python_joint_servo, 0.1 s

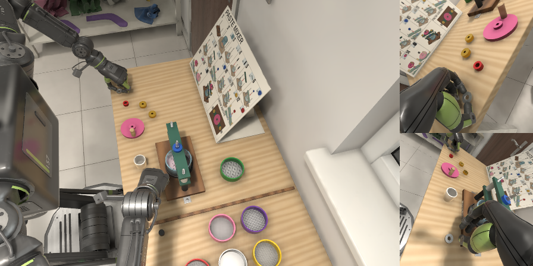R joints 69 61 -88 135 67 -48 7, 320 -100 84, 1 2 -100, 35 94 2, 9, tips 14 35 124, 24 59 126, 6 58 125, -9 40 66, -21 39 60. L joints 64 106 -110 123 88 -11 -24, 264 390 -5, 2 -2 -100, -87 50 -2, 9, tips 17 -29 106, 18 -63 107, 6 -44 67, -9 -40 59, -21 -39 54. Torso joints 384. Base. Camera 366 -435 916, 15 51 -85, 97 -26 2
right.servo_j([1.211, 1.057, -1.528, 2.359, 1.178, -0.838, 0.126])
right.gripper.move(0.009)
right.move_thumb(0.014, 0.035, 0.124)
right.move_index(0.024, 0.059, 0.126)
right.move_middle(0.006, 0.058, 0.125)
right.move_ring(-0.009, 0.040, 0.066)
right.move_little(-0.021, 0.039, 0.060)
left.servo_j([1.108, 1.854, -1.918, 2.153, 1.528, -0.196, -0.417])
left.gripper.move(0.009)
left.move_thumb(0.017, -0.029, 0.106)
left.move_index(0.018, -0.063, 0.107)
left.move_middle(0.006, -0.044, 0.067)
left.move_ring(-0.009, -0.040, 0.059)
left.move_little(-0.021, -0.039, 0.054)
torso.move(0.384)
base.move(0.000, 0.000, 0.000)

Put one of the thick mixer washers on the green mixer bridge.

right.servo_j([1.202, 1.059, -1.533, 2.356, 1.170, -0.831, 0.118])
right.move_thumb(0.015, 0.035, 0.124)
right.move_ring(-0.010, 0.040, 0.065)
left.servo_j([1.110, 1.871, -1.898, 2.169, 1.539, -0.216, -0.420])
left.gripper.move(0.006)
left.move_thumb(0.017, -0.031, 0.106)
left.move_index(0.019, -0.058, 0.106)
left.move_middle(0.006, -0.045, 0.065)
left.move_ring(-0.010, -0.041, 0.058)
left.move_little(-0.021, -0.040, 0.052)
